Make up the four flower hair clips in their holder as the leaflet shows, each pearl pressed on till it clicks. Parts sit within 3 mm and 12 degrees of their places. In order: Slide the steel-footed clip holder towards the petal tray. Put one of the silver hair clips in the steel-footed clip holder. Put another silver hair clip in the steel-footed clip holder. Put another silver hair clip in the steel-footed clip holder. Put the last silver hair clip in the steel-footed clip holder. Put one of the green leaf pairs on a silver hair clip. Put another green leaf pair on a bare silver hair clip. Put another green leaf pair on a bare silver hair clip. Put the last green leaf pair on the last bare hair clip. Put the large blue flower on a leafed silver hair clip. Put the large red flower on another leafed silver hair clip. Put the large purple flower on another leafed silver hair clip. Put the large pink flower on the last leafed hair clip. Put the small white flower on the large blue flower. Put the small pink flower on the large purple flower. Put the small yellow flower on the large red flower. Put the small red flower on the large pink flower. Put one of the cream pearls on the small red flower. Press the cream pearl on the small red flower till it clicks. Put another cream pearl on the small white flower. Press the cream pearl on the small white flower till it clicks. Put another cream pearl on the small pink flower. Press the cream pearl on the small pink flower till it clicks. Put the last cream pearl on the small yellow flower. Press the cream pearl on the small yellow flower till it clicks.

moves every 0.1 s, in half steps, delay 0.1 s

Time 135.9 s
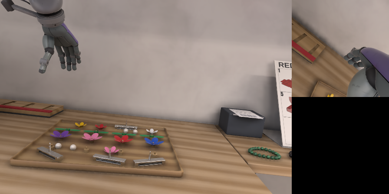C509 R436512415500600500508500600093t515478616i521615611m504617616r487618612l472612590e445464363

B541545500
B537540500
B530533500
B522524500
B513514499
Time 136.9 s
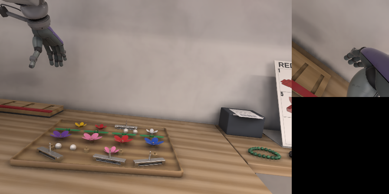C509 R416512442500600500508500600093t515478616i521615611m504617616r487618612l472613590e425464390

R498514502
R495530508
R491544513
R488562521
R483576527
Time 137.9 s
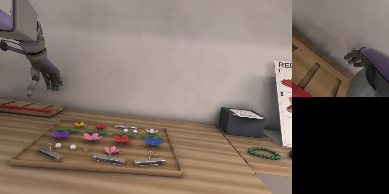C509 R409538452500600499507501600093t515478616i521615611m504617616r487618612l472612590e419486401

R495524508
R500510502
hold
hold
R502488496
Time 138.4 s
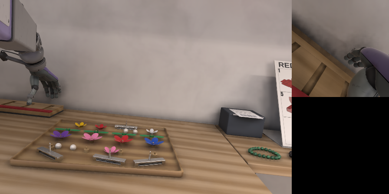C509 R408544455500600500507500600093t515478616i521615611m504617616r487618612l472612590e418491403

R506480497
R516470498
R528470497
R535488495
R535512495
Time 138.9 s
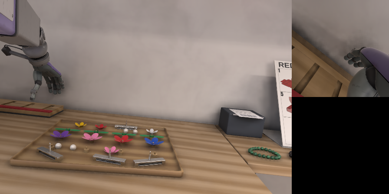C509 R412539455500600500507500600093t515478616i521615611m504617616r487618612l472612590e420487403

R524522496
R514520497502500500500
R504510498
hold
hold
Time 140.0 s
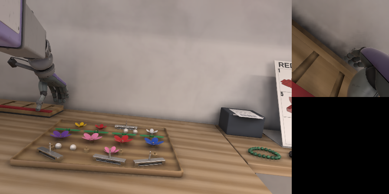C509 R416549454500600500507500600093t515478616i521615611m504617616r487618612l472612590e425495402

R500520498
R502514498
R502510498
hold
hold
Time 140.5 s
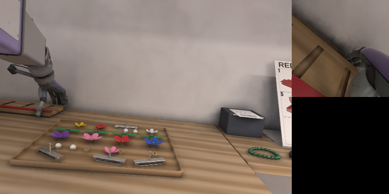C509 R415553454500600500507500600093t515478616i521615611m504617616r487618612l472612590e425500402

Rm500498501r500496502l500498501
Ri500497503m500495504r500492504l500495504
Ri500493505m500491505r500490506l500493506
Ri500491506m500490506r500489505l500491507
Ri500490505m500493503r500496502l500495503
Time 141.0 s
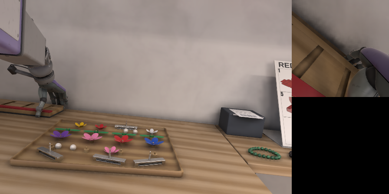C509 R415554454500600500507500600093t515478616i521612614m504614619r487610616l472608594e425500402

R500500496498500500500i500498501m500492503r500501499l500496503
Rt499502501i500497501m500496501r500501499l500497502
Rt500516505i500490503m500492502r500499500
Rt501531507i499482505m500487502
Rt503540506i499475506m500482503r500497501
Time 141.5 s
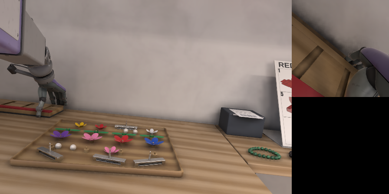C509 R415553454500600501507499600093t515481617i521608617m504611621r487608617l472600599e424500402

Rr500496501
Rt503539503i499472506l500498501
Ri499471506m500489502
R502506500r500487504
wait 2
R508506499
R516506500t501538502i500471506r500489503
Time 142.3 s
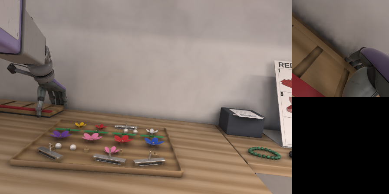C509 R416553454500600502506498600093t516485620i521608617m504604623r487606618l472598600e425499402

R528508499
R542508498496500500500t498536502i499470506
R560508498t498539502i498475506m499487502r500491503
R575510497
R587510496t493536501i497475506m499487501
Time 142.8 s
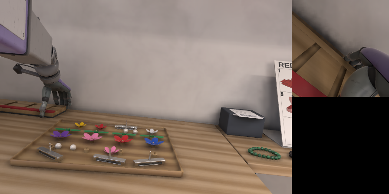C509 R422552454500600501504498600093t526487621i524609617m505606623r488607618l472598600e430499401

R597510495496502500500t492534501i497476506m499487501r499498501
R611510494496500500500t491532502m499488502
R619510493t491530501i497476506
R625510494498500500500i497476507r499496502
R627510492498498500500
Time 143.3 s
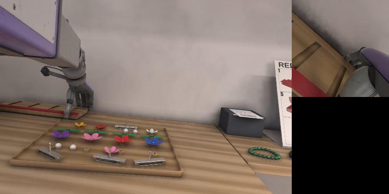C509 R444552453500600501502499600093t529488621i523611616m505608622r488609617l472598600e448499400

R625510492
R623510492498498500500t488528501r500493502
R615510493t488527502i498476507m499487502
R607510494496500500500r500494502
R593510495496500500500t488526502i498477507m499488502r500496501
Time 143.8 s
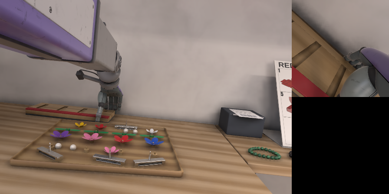C509 R468552451500600501500499600093t531489621i523611616m505607622r488608618l472598600e472499398

R581510494
R569510492498500500500
R559510493r499498501
R549510497
R536510497t494522503i498483506m499491502r500499501
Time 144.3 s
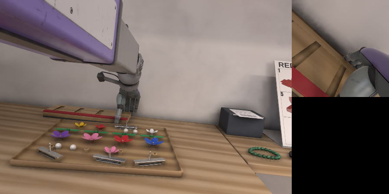C509 R485552450499600501498499600093t531488621i523611616m506607622r488609617l472598600e486499397

Rt498507502i499494503m500497501r500499500
Rt498500500i500501500m500501500r501500500
Rt497500500r500501499l500501499
Rt497500500i499500500m500501499r500502499l500502499
Rt496500500i499500500r500502499l500502499
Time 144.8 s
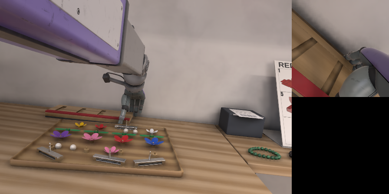C509 R489553450499600501499499600093t536486620i524614614m506609622r488609617l472598600e490499398

Rt496498499i499501499m500502498r500504498l500503498
Rt490494497i499506495m499506495r500507496l500506496
Rt484491495i498506494m498509493r500510493l500510493
Rt482491495m498509493r500506495l500510493
Rt487493496i499498500m499503498r499503497
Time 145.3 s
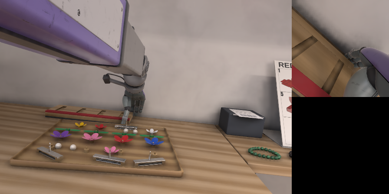C509 R489554450500600500499500600093t523480616i522621610m504617615r488618611l472608594e490500398

Rt493497498i500495502m500499501r499500500
Rt502500500i500495503r500499501l500501499
Rt503499500r500498502
Rt502499500
hold
hold
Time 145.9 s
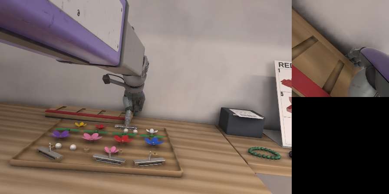C509 R489554450500600500499500600093t514478616i521616612m504617615r488618611l472612590e490500398

R502488498
R502476498
R500460496
R501448494
R499440490
R498442484
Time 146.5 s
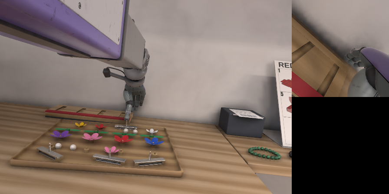C509 R489549450500600500499500600093t515478616i521616612m504617615r488618612l472612590e490494397

R496456480
R498472482
R499488488
hold
hold
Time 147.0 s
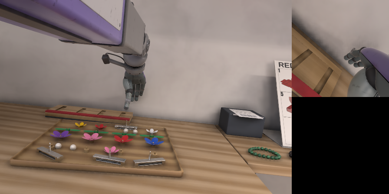C509 R488538447500600500499500600093t515478616i521616612m504617615r488618612l472612590e489487394

hold
Rm500499501
Rt500503502i498497502m500488503r500493503l500499501
Rt502506504i496492505m500452500r499467507l500484510
Rt500510505i495490506m501431483r501431490l503451511
Rt499510504i497491504m502442474r503429469l508431491
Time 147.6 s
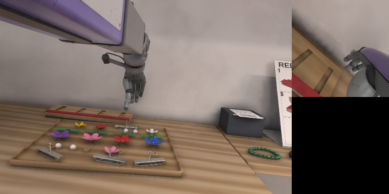C509 R488538447500600500499500600093t516482618i518610615m504584619r487594619l472602598e489487394

Rt500506503i498495502m502468474r505454465l509443471
Rt501503501l506471472
Rt500501500m501495492r501496493l503491484
Rm500498496r500498493
R505496494500498500500t499504500i500497501l502499497
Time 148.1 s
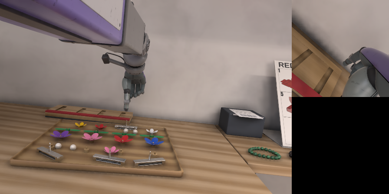C509 R488538447500600500499500600065t515490622i516604618m506537588r491533583l481533573e489487394

R507496489t500507500i500494502
R514496475500496502500t500510500i500491503l501500499
R520496462500496504500t500510500i500492502
R529496445499494506500t500510500i500493502
R539498429499492506500t500511500i500492501
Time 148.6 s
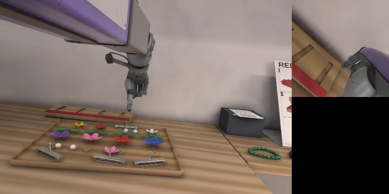C509 R491538441498600500496500600048t515502622i516594621m506537587r491532579l482533571e492486390

R546498416499488508500t500510500i500492501
R553498405499488510500t500507500i500492501
R556498401499486510500t500505500i500492501
R556498397497486510500t500504500i500490500
R558500397497486510500t500504500i499489500
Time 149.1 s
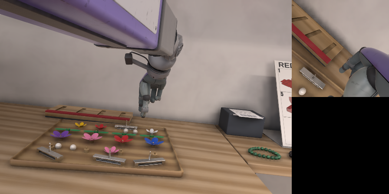C509 R501538422492600500488499599030t515514622i516583623m506536587r491532579l482533571e505486371

R558500397497486510500t500505500i499490500
R558500397497486510500t500506500i500496500
R556498399495486510500t500507500i500496500
R556498399495486510500t500507500i500496500
R556500399495486510500t500504500
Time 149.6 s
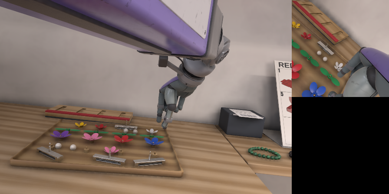C509 R515538397484599497476499597016t515522622i515570623m506536587r491532579l482533571e521487350

R555500403495488510500t500500499i500497500
R551500408495488508500t500505498i501493499m500499498r500499498l501500499
R544498422495490506500t500502500i500501500m500499500r500499499l501500500
R536500437495490506500i500502500m500500501l500500501
R528500454m500501501l500500501
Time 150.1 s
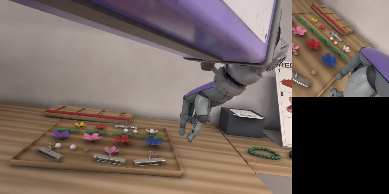C509 R528538373478597493466499594007t515528621i515565623m506536586r491531578l482532570e535488333

R519500470498496504500
R510498481498498502500
hold
hold
hold
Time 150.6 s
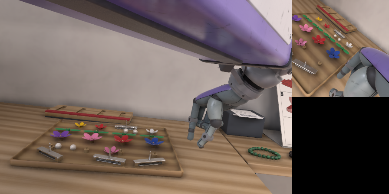C509 R531538367476597490463500593009t515528622i515567623m506537587r491531578l482532570e540488328

hold
hold
R500500500
hold
R498500500
R498500500
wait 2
B500501500
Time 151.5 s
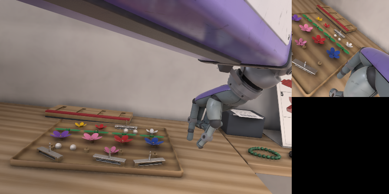C509 R531538367476597490463500593009t515528622i515567623m506537587r491531578l482532570e540488328

B498510500
B494524500
B490537499
B488543499
B489540500
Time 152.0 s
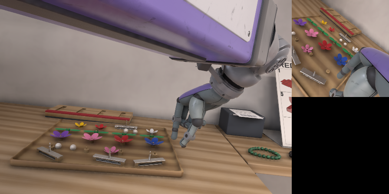C509 R522538367476597490463500593009t515528622i515567623m506537587r491531578l482532570e531488328

B493527500
B497511500
hold
hold
hold
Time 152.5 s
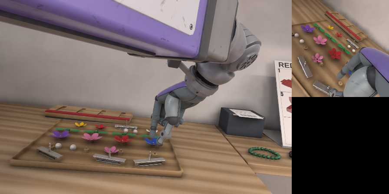C509 R510538366476597490463500593009t515528622i515567623m506537587r491531578l482532570e519488327

R496504500
R496512500
R494522499
R490528499
R490524499
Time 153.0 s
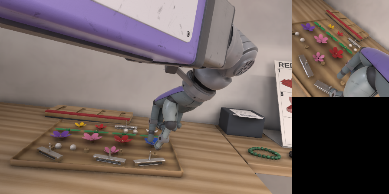C509 R509540366476597490463500593009t515528622i515567623m506537587r491531578l482532570e518490327

R492516499
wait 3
Rt500502500i500502500
Ri500499500
Ri500499500
hold
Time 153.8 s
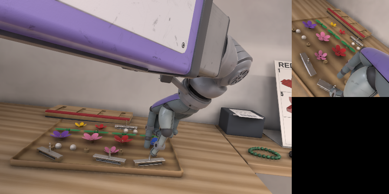C509 R507544366476597490463500593008t515529622i515567623m506537587r491531578l482532570e517493327

Rt500501500i500502500
Rt500508498i500496500m500499498r500500498l501500499
Rt499500500i500502500m500499500r500500499l501500500
Rt500498500i500499500
Rm500500501
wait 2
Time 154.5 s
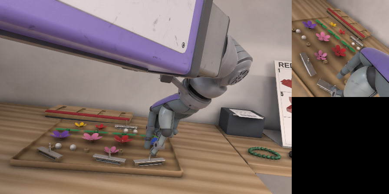C509 R507544366476597490463500593006t515530622i516565623m506536587r491531578l482532570e517493327

R500514498
R502528498
R502532498
R502526498
R500518498
